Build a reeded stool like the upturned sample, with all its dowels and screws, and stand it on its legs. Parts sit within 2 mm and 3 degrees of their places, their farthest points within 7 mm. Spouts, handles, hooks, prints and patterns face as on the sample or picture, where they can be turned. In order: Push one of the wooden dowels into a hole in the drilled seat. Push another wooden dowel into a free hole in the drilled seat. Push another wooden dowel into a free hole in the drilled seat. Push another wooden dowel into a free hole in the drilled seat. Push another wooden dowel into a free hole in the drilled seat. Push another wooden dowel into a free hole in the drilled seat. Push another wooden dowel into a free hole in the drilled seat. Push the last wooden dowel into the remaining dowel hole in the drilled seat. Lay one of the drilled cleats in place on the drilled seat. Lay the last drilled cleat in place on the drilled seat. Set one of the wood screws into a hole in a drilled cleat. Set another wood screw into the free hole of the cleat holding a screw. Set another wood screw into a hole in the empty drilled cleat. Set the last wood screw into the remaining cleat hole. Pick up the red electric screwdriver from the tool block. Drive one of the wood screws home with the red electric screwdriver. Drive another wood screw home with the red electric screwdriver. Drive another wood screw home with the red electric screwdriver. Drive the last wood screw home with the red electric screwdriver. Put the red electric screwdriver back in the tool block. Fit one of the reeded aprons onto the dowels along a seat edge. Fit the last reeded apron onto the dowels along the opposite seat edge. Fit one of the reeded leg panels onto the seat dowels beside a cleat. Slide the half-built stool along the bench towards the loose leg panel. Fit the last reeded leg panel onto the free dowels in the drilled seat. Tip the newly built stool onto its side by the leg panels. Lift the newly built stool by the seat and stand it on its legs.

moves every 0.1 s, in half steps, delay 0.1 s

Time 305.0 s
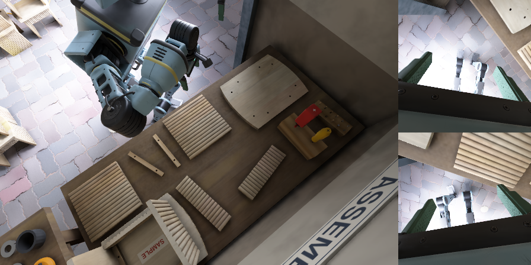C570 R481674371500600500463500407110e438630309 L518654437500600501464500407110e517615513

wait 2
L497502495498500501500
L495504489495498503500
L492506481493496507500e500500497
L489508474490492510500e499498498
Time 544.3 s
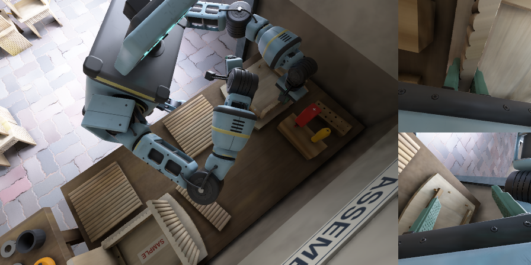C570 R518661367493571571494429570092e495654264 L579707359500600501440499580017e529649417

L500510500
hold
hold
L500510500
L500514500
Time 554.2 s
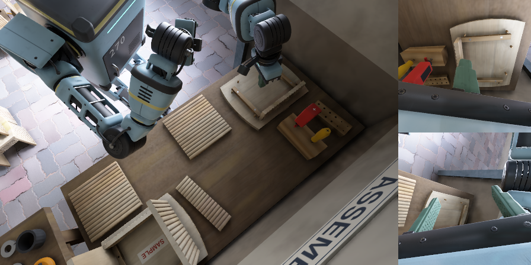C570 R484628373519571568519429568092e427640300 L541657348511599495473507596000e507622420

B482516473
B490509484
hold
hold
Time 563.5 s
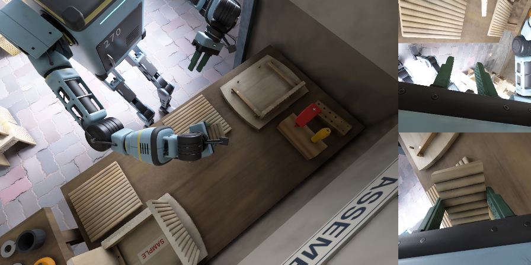C570 R499684314531584545520540411071e410657306 L482662373446571454444429457038e504670459

R492486523516532508500 L491498511505494504500
R492486523517532507500 L498500504
R490486524517532507500e475516496
R487486524519532509500
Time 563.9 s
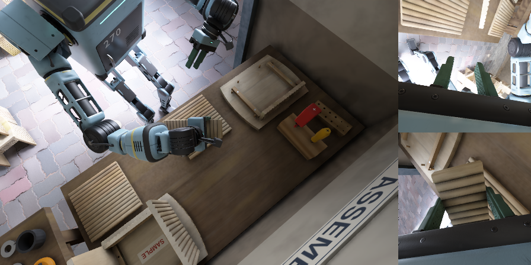C570 R497681319538580547496552415071e404662306 L481662374446571454446429454038e504670460

R486484522519532509500
R484486523519532509500
R482486523519532509500
R481486521519532509500
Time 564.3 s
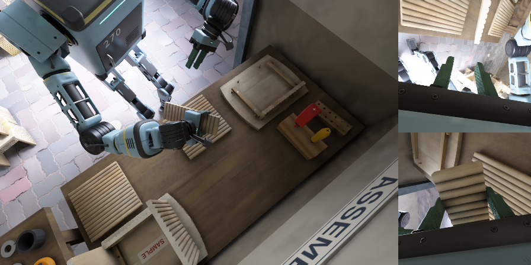C570 R494678324545576547472562427071e399666306 L481662374446571454446429454038e504670460

R479486522519530509500
R479486522519528509500 L499500498
R479488519516526508500 L493510493
R479490515515522507500 L482522485
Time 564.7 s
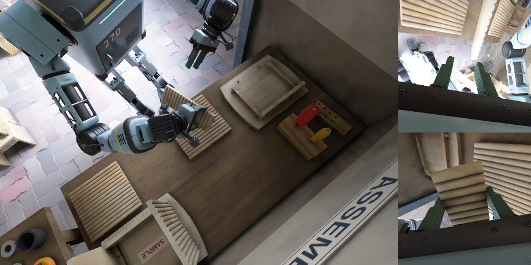C570 R490675329551573546454568443071e393670307 L481663374446571454446429454038e504670460

R482492513513518505500 L476530480
R487494509511514505500 L475534478
R495496506 L479530481
R498498501504502502500 L484520487
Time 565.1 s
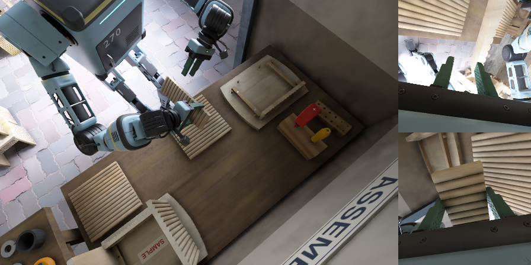C570 R487674331554571545447571453071e390672308 L475669369446571454446429454038e500674458

L493510493
hold
hold
hold
L505494479
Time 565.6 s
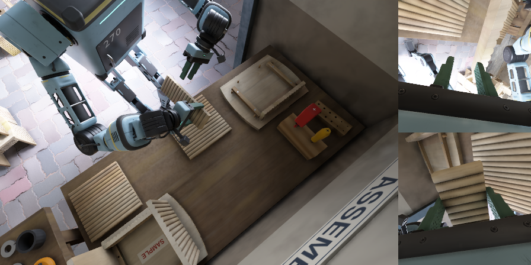C570 R487674331554571546446571454071e390672308 L474671368446571454446429454038e500675458

L511488453503500500500
L517482427504498499500
L518482414504498499500
L505498423
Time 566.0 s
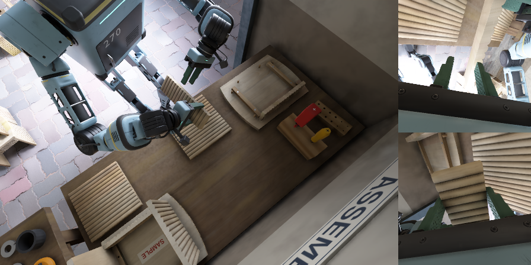C570 R487674331554571546446571454071e390672308 L477668357447572455446430452038e501668444

L487520440502498499500
L478532459
L476534473
L477532482
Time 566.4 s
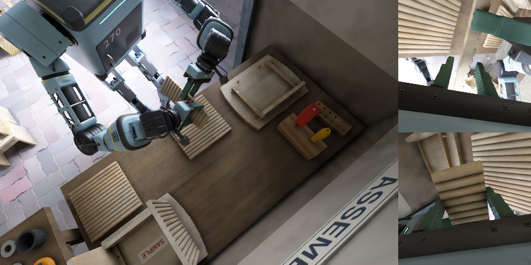C570 R487674331554571546446571454071e390672308 L474672345447573456446431451038e497668437

L480526485
L489516491
hold
hold
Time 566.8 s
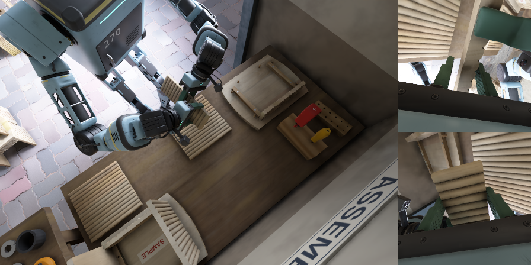C570 R487674331554571546446571454071e390672308 L471677342447573456446431451038e495670437

L500500500500500500462
hold
hold
hold
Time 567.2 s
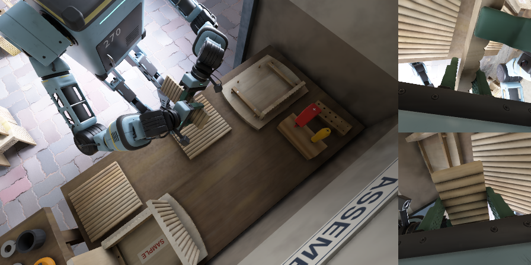C570 R487674331554570546447571454071e390673308 L471677342447573456446431451018e495670436

hold
hold
hold
R498500501498500501521
hold
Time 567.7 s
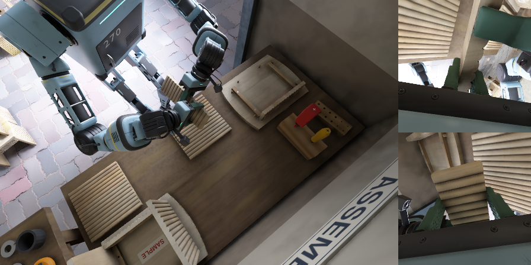C570 R487674331554570546447571454078e390673308 L471677342447572456446431451018e495670437

R500500500
hold
R499498498
R489486491
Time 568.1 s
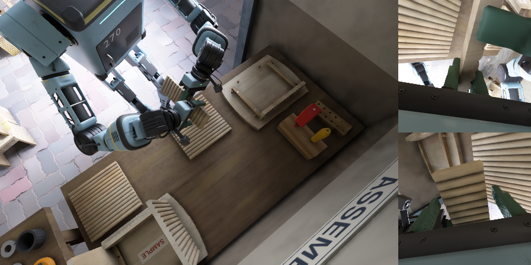C570 R487674331554571546446571454092e390672308 L471677342447573456446431451018e495670437

R476470480
R464456469
R460448464 L503500500
R467454470 L520506508499506496500
